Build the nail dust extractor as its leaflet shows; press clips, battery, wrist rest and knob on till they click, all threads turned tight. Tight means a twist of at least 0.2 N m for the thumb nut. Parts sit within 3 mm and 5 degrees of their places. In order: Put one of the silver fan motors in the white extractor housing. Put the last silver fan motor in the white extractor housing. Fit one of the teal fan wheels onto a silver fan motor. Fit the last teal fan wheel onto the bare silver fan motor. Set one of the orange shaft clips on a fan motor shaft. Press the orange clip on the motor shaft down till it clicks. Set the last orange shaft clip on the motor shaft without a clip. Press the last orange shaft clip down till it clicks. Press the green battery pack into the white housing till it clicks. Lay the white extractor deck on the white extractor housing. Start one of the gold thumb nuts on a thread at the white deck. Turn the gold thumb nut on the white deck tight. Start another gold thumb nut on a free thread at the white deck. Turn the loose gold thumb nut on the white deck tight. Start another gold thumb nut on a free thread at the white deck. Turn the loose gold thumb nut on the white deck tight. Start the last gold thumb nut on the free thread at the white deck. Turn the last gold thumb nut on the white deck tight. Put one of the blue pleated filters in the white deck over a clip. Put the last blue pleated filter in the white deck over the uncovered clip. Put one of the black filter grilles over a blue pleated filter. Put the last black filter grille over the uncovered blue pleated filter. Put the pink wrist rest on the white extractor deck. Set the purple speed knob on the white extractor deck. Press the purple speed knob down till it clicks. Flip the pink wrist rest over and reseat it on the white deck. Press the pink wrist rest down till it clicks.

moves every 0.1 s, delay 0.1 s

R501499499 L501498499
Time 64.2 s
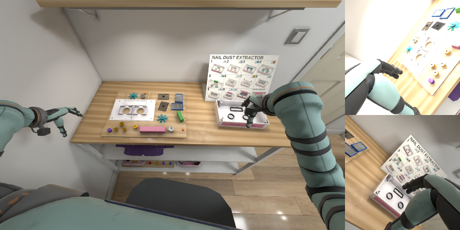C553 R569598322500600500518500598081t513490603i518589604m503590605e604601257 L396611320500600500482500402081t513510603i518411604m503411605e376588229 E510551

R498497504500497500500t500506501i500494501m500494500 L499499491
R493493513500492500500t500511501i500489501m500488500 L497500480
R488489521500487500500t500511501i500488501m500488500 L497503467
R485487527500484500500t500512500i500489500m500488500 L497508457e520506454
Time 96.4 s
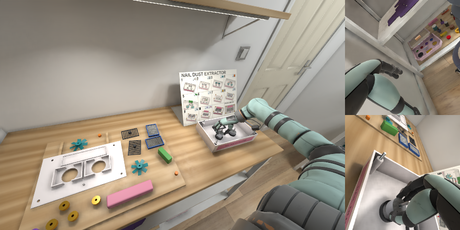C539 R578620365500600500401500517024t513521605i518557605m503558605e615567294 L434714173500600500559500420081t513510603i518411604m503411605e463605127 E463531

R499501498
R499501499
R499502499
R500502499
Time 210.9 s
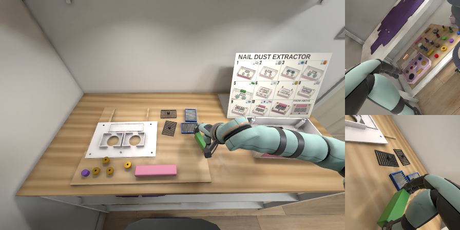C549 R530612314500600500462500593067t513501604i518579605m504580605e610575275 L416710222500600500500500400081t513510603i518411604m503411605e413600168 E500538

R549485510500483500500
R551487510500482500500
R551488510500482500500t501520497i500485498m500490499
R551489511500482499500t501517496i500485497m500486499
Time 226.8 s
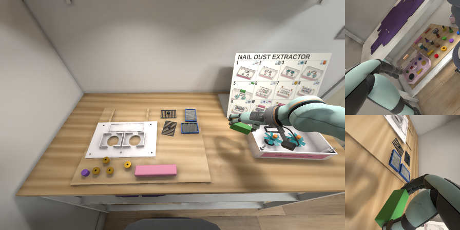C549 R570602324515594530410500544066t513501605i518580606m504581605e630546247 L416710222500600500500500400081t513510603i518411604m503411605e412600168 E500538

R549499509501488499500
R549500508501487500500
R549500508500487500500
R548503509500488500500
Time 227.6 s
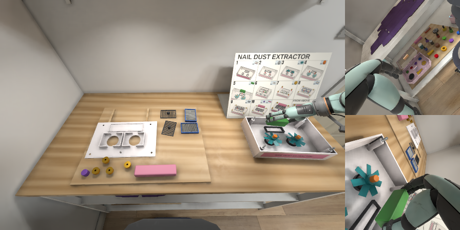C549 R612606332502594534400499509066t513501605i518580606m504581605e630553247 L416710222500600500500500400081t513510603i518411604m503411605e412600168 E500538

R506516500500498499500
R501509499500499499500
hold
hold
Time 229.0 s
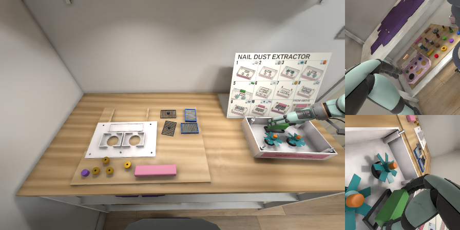C549 R617613333501594534400499504066t513501605i517580605m504580605e629558250 L416710222500600500500500400081t513510603i518411604m503411605e412600168 E500538

R500504499
R500502499
R499502499
R499502499
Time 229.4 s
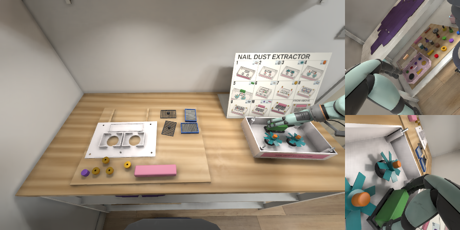C549 R617616333501594534400499504066t513501605i517580605m504580605e629560250 L416710222500600500500500400081t513510603i518411604m503411605e412600168 E500538

R499502499
R499502499
hold
hold
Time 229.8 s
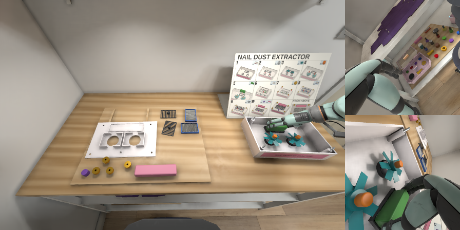C549 R617616333501594534400499504066t513501605i517579605m504580605e629561251 L416710223500600500500500400081t513510603i518411604m503411605e412600169 E500538

R499503500t501533496i500480500m500490499
R499505500t503549488i500469497m500483498
R499506499t504552485i500466496m500482498
R499507500t504553484i500465495m500481498
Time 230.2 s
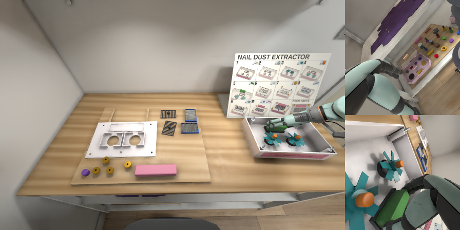C549 R617617334501594535400499504065t512501605i517579605m503579605e629561251 L416710223500600500500500400081t513510603i518411604m503411605e412600169 E500538

R499509501t505553484
R499509501
R500510501
R500512501499499500500
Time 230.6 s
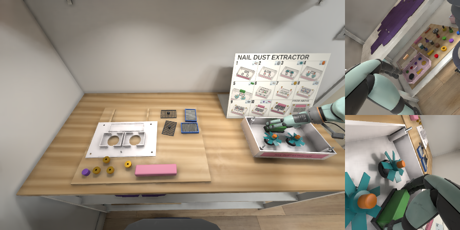C548 R618618334501594535400499504065t511501604i517579605m503579605e629562251 L416710223500600500500500400081t513510603i518411604m503411605e413601169 E500538

hold
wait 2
R500513502t508559478i500460493m501478497
R500515502t508561477i500458492
R499515502t508561476m501477497
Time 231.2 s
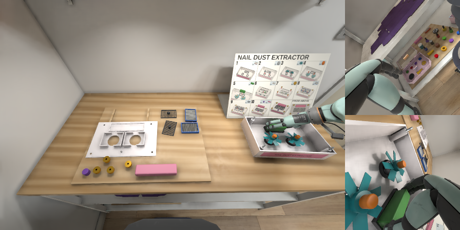C548 R618618334501594535400499504065t510501604i517579605m503579605e629562252 L416710223500600500500500400081t513510603i518411604m503411605e413601170 E500538

hold
hold
R500505501t503535495i500478499m500488499
R500499501t501500500i500500501m500499500
R500498501t500499500i500501500m500501500
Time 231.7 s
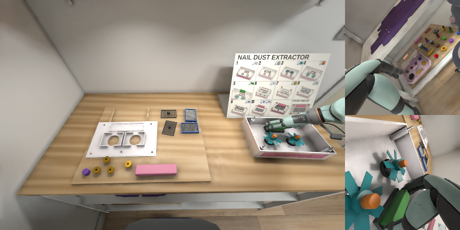C549 R618619334501594535400499505065t510501604i517578605m503579605e629563252 L416710223500600500500500400081t513510603i518411604m503411605e413600169 E500538

R499498501t499498500i500501500m500501500
R499495500t499498500i500501500m500501500
R499491499t499498500i500502500m500502500
R499484499t501492499i500507499m500508500
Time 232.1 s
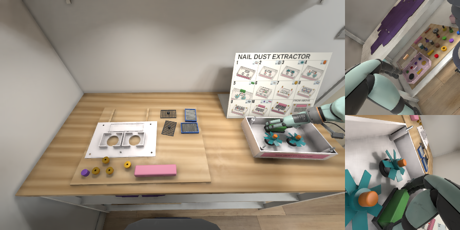C549 R617618333501594534400499504071t510497604i517581605m503581605e628562251 L416710222500600500500500400081t513510603i518411604m503411605e412600168 E500538

R497477499t502493499
R486472499500504501500t502496500i500504500m500504501
R474471498500509502500t502499500
R461477498500512503500m500499500
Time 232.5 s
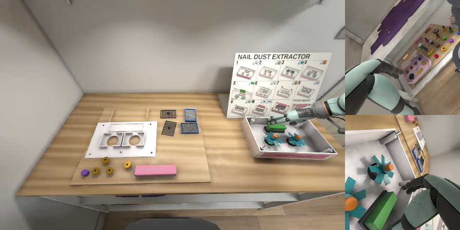C549 R615610333501594534400499506081t511491603i518588604m503588605e629557249 L416710222500600500500500400081t513510603i518411604m503411605e412600168 E500538

R451486498500513503500e503483491
R447495498500513503500e501488497
R446499498500512504500e499494503
R446500498500512504500
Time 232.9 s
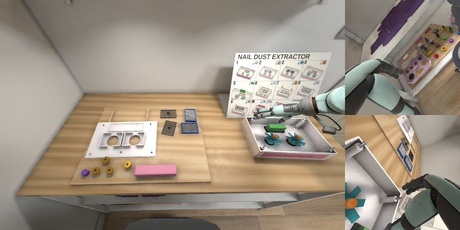C549 R595603333505594533403496525081t513491603i518588605m503587605e631549245 L416710222500600500500500400081t513510603i518411604m503411605e412600168 E500538

R446501498500513504500
R445501498499513504500
R445501498499512504500
R446501498499512504500
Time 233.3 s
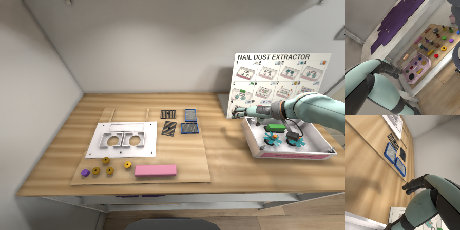C549 R572605333506595531410492544081t513491603i518588605m503587605e629550251 L416710223500600500500500400081t513510603i518411604m503411605e412600169 E500538

R446500498499513503500
R446500498499513503500
R447500498499513504500
R448500497499513504500
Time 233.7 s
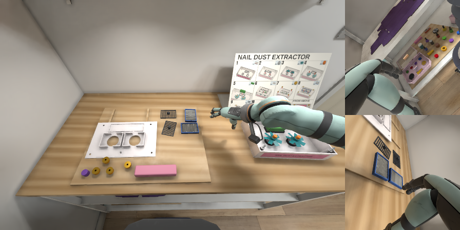C549 R549606332508596528421489560081t513491603i518588605m503587605e623559263 L416710222500600500500500400081t513510603i518411604m503411605e412600168 E500538

R447500496499513504500
R447501495498513504500
R447501494498513504500
R448501493498513503500
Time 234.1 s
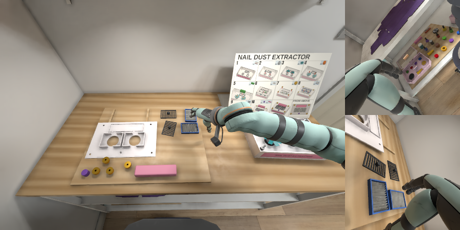C549 R525607331507597525435486574081t513491603i518588605m503587605e607572278 L416710222500600500500500400081t513510603i518411604m503411605e412600168 E500538

R449501493498513503500
R449501493498512503500
R448500492498512503500
R448500491497513504500
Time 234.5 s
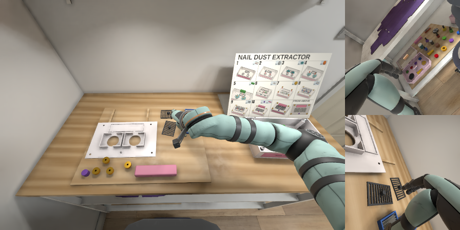C549 R502608328507598520451486586081t513491603i518588605m503587605e584580290 L416710222500600500500500400081t513510603i518411604m503411605e413600168 E500538

R449501491497513504500
R449501491498512504500
R449501491498512504500
R450501491497512504500e443498495
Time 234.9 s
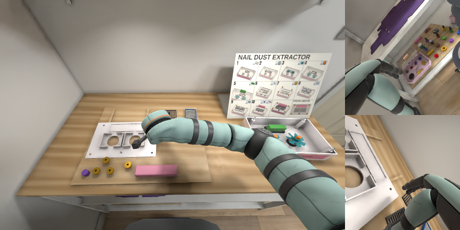C549 R479609325505599514469488594081t513491603i518588605m503587605e558584293 L416710222500600500500500400081t513510603i518411604m503411605e413600168 E500538

R451501492497512504500e445493492
R455501493497510504500e451489491
R461500493497509503500e459480494
R471500494498507503500e469477497
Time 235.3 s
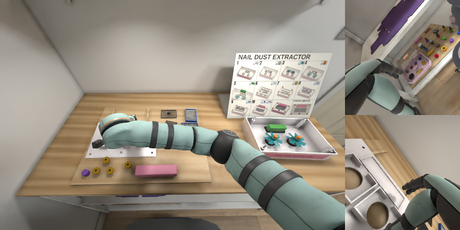C549 R458610321503600508487492599081t513491603i518588605m503587605e533581290 L417710222500600500500500400081t513510603i518411604m503411605e413600168 E500538

R480499497499505503500e479480498
R490498498e489488499
R498498499500501501500
hold
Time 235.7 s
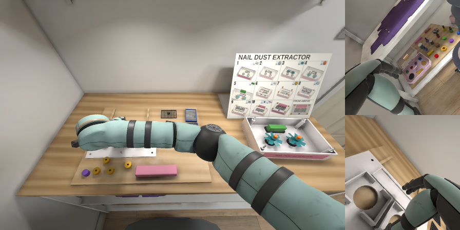C549 R448610320501600506495494600081t513491603i518588605m503587605e524573289 L417710222500600500500500400081t513510603i518411604m503411605e413600168 E500538

hold
hold
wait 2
R502499499
hold
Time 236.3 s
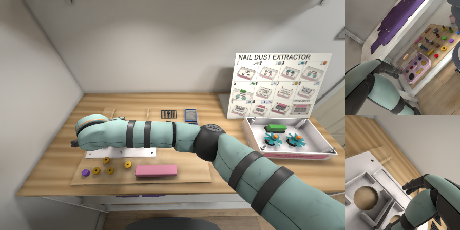C549 R447610320500600506496494600081t513491603i518588605m503587605e523573289 L417710222500600500500500400081t513510603i518411604m503411605e413600168 E500538

hold
hold
R501502499t500506501i500495500m500495500
R500507499500501500500t500519503i500489503m500494501e498497501
R499510498501501500500t500505501i500498500m500498500e497496501
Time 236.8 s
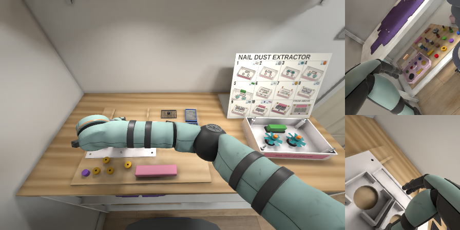C549 R448611320500600506496494600081t513492604i517586605m503587605e524573289 L417710222500600500500500400081t513510603i518411604m503411605e413600168 E500538

R499511498501501501500t500511501i500494501m500496500e497497500
R500510498t501526498i500481500m500490499e498498499
R501508499t500495499i500503498m500499500e498497500
R501506499500500500500i500509498e498496501
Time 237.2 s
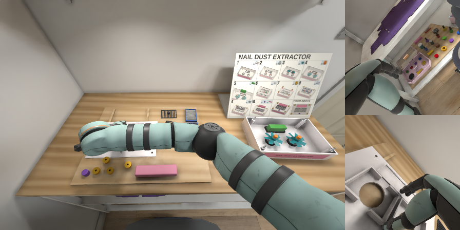C549 R447616319500600507497493600056t513508606i517574608m503580605e523572289 L417710222500600500500500400081t513510603i518411604m503411605e413600168 E500538

R501507499t501484498i500509497e498497501
Rt501485498i500503499
Rt502485498
Rt502486498
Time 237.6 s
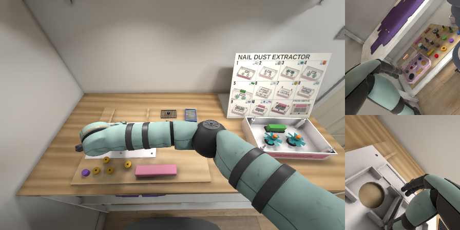C549 R447617320500600506497494600067t512503605i517582605m503582605e522570290 L416710222500600500500500400081t513510603i518411604m503411605e413600168 E500538

Rt502488498
Rt503491498
R501501499
R501491498503501500500t503498499e499490503
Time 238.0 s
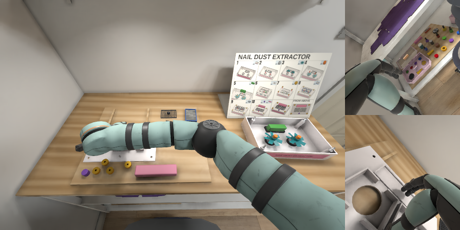C549 R447617319500600505497495600079t512491603i517582605m503582605e522570290 L416710222500600500500500400081t513510603i518411604m503411605e413600168 E500538

R501482498t502500500e498479505
R501478499t500504501e498475505
R501480499t499506502e498478504
R501488498501500500500t499506501e499488502
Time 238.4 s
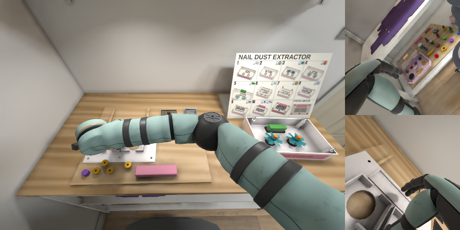C549 R447612319500600508498492600080t514490603i517582605m503582605e523563291 L417710222500600500500500400081t513510603i518411604m503411605e413600168 E500538

Rt499505501
hold
hold
R501491498e499490501
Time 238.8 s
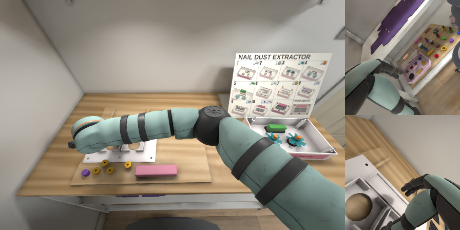C549 R447609319500600509498491600073t513496604i517582605m503582605e522560292 L417710222500600500500500400081t513510603i518411604m503411605e413600168 E500538

R501486496e498480502
R501493490499500500500e497481501
R501504486498501500500e496487499
R501509490e496494498
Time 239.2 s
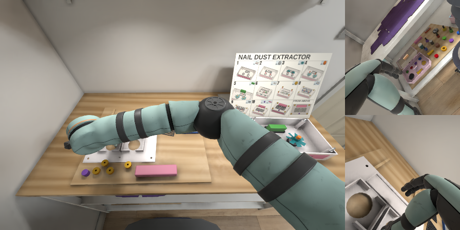C549 R447607316500600508498492600073t513497605i517582605m503582605e522553293 L417710222500600500500500400081t513510603i518411604m503411605e413600168 E500538

R500510495499501501500e497498498
R501506498
R501501499499500500500
hold
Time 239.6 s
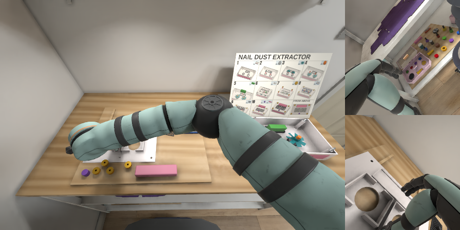C549 R447611315500600506500494600073t513497605i517582605m503582605e521552292 L417710222500600500500500400081t513510603i518411604m503411605e413600168 E500538

hold
R501502499
R501507499
R501510499
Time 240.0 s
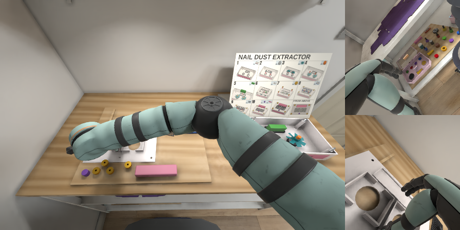C549 R447612315500600506499494600073t513497605i517582605m503582605e520552292 L417710222500600500500500400081t513510603i518411604m503411605e413600168 E500538

R501511498
R501510499500499500500
R501508499
R501506499500500500500
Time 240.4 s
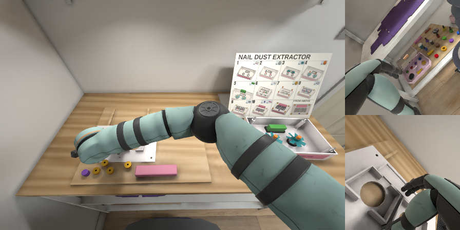C549 R447617314500600506499494600073t513497605i517582605m503582605e520555291 L417710222500600500500500400081t513510603i518411604m503411605e413600168 E500538

R501504499
hold
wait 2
Rt500505500i500495500m500495500
hold
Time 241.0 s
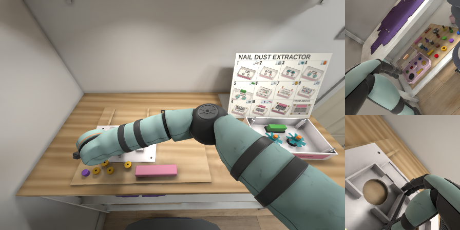C549 R447619314500600506499494600073t513497605i517582605m503582605e520557291 L417710222500600500500500400081t513510603i518411604m503411605e413600168 E500538

Ri500495500m500495500
Rt500504500i500495500m500495500
Rt500504500i500495500m500495500
Rt500499500i500495500m501500500
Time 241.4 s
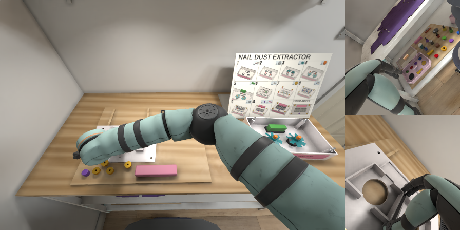C549 R447619314500600506499494600061t513502605i517576605m503576605e520557291 L417710222500600500500500400081t513510603i518411604m503411605e413600168 E500538

Rt500515500i500491500m500496499
Rt502531497i500482499m500491499
Rt503544491i500474497m500486498
Ri499474496
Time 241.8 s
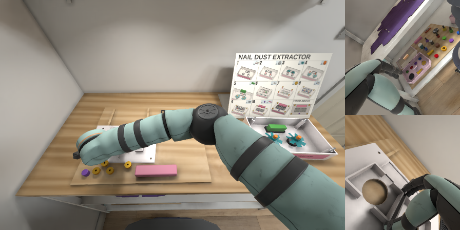C549 R447619314500600506499494600057t512505605i518574605m503574605e520557291 L417710222500600500500500400081t513510603i518411604m503411605e413600168 E500538

R501498500t503541489i499472495m500485497
R501498503
R501497505
R501496506
R500494505
